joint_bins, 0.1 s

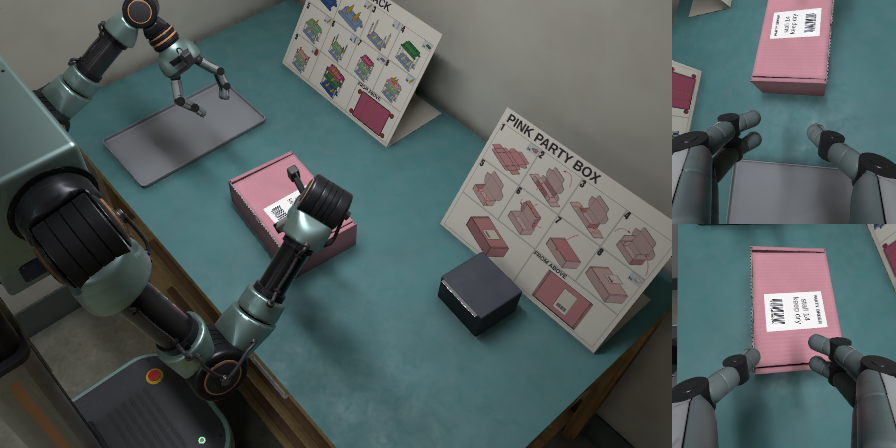R joints 10 18 117 54 -104 29, 471 -170 180, 19 55 -81, 98 -14 14, 46, tips 0 -31 146, 12 31 147, -12 32 146. L joints 17 20 112 56 -104 19, 505 187 204, 22 -56 -80, -97 0 -26, 43, tips 0 31 145, 12 -30 147, -12 -29 147. Torso joints 755. Base. Camera -24 -864 1231, 40 47 -79, 77 -64 0

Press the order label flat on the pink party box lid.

123 144 133 137 141 130 63 128 135 126 128 122 127 128 122 126 128 128 128 128 128 128 88 128 128 128 128 128 128 128 128 128 128 128 128 128
